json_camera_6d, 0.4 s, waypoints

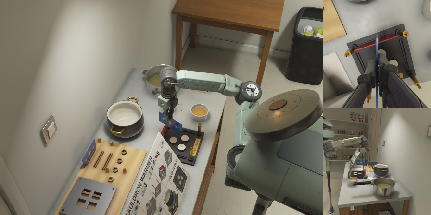R 27 43 1786, 0 69 72, 61 -57 55, 2. Base. Camera 1506, -1 -69 -72
{"arm": {"position": [0.027, 0.043, 1.786], "rotation": [-0.796, -0.438, 0.418, 0.605, -0.571, 0.554], "gripper": 0.002}, "base": [0.000, 0.000, 0.000]}

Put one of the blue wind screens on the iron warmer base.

{"arm": {"position": [0.084, 0.007, 1.832], "rotation": [-0.935, -0.256, 0.243, 0.354, -0.674, 0.649], "gripper": 0.000}, "base": [0.000, 0.000, 0.000]}
